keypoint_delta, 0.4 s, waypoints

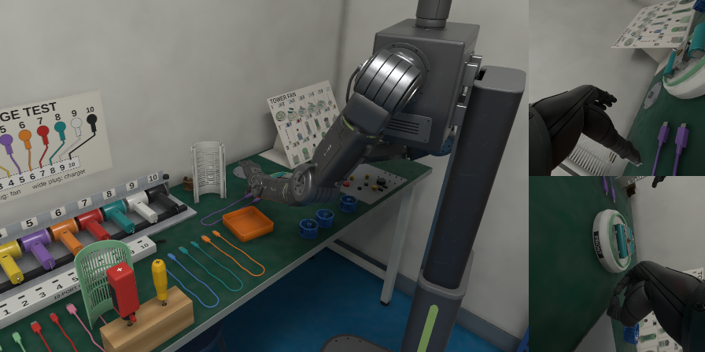R 222 742 1341, 20 84 50, -92 0 38, 0, tips 14 30 91, 15 46 92, 6 36 57, -8 34 51, -18 34 46. L -44 696 1252, -42 71 56, 0 62 -79, 81, tips 13 10 103, 18 -89 104, 3 -90 105, -11 -90 102, -24 -88 86. Base. Camera 1582, 1 48 88, 100 -2 0

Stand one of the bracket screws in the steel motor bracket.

R494457541468533426469533427t500503498i500497499m500500500r500500500l501499500 L500500500t500500500 B500500500
